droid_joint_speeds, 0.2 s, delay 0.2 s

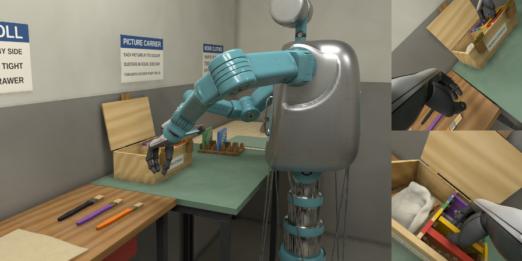R joints 49 15 -47 83 19 -81 53, 576 -99 102, -6 11 -99, 99 -14 -8, 18, tips 15 31 124, 21 63 126, 5 64 125. L joints 96 69 -122 116 36 -31 60, 462 287 111, 6 -3 -100, -94 34 -7, 16, tips 15 -31 124, 21 -63 125, 4 -63 126. Torso joints 369. Base. Camera -2 1401 465, 29 -94 -18, -96 -29 1

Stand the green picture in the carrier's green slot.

[0.20, 0.12, 0.19, 0.37, 0.22, -0.49, -0.09, 0.81, 0.000, 0.000, 0.000, 0.000, 0.000, 0.000, 0.000, 0.000, 0.000, 0.00, 0.00, 0.00, 0.00, 0.00, 0.00, 0.00, 0.83, 0.000, 0.000, 0.000, 0.000, 0.000, 0.000, 0.000, 0.000, 0.000, 0.000, 0.000, 0.000, 0.00]
